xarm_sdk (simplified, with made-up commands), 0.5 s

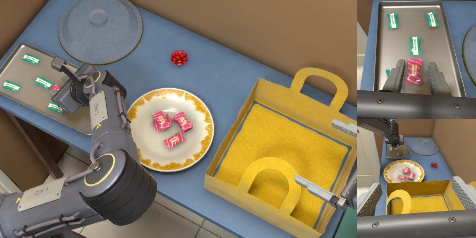R 503 -233 289, 8 93 -37, 99 -1 17, 110. L 409 350 44, 0 73 -69, 100 0 0, 35. Camera 98 -222 1124, 34 25 -91, 58 -81 0
right.set_servo_cartesian([502.8, -232.5, 289.2, 154.9, -66.1, 112.5])
right.set_gripper_position(850)
left.set_servo_cartesian([409.4, 350.4, 44.1, -179.7, -46.6, 89.9])
left.set_gripper_position(273)

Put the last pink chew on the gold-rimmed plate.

right.set_servo_cartesian([502.8, -232.5, 289.2, 154.8, -66.1, 112.5])
left.set_servo_cartesian([409.9, 358.6, 20.6, -179.7, -46.6, 89.9])
